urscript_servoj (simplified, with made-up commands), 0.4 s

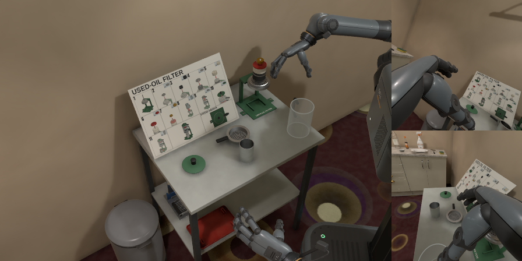R joints -49 64 53 137 111 -59 8, 370 -343 1000, -4 52 -85, 98 18 7, 96, tips 17 -20 118, 30 113 120, 6 114 121, -19 114 117. L joints -31 59 7 112 -18 37 132, 455 295 991, 23 -92 -31, -92 -10 -38, 96, tips 17 13 122, 29 -106 123, 6 -107 125, -18 -107 121. Torso joints 614. Base. Camera 478 924 1978, 15 -69 -71, -99 -16 -6
right: servoj([-0.8609, 1.1121, 0.9264, 2.3955, 1.9459, -1.0280, 0.1455])
right: rq_move(0)
right: set_thumb([0.017, -0.020, 0.118])
right: set_index([0.030, 0.113, 0.120])
right: set_middle([0.006, 0.114, 0.121])
right: set_ring([-0.019, 0.114, 0.117])
left: servoj([-0.5423, 1.0298, 0.1192, 1.9564, -0.3226, 0.6517, 2.3021])
left: rq_move(0)
left: set_thumb([0.017, 0.013, 0.122])
left: set_index([0.029, -0.106, 0.123])
left: set_middle([0.006, -0.107, 0.125])
left: set_ring([-0.018, -0.107, 0.121])
set_torso([0.614])
set_base([0.000, 0.000, 0.0000])

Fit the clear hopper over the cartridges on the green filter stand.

right: servoj([-0.8742, 1.0526, 0.7996, 2.3892, 1.8779, -1.1299, -0.1278])
right: set_thumb([0.017, -0.020, 0.117])
right: set_index([0.029, 0.113, 0.120])
right: set_middle([0.006, 0.113, 0.120])
right: set_ring([-0.019, 0.115, 0.117])
set_base([0.000, 0.000, 0.0003])
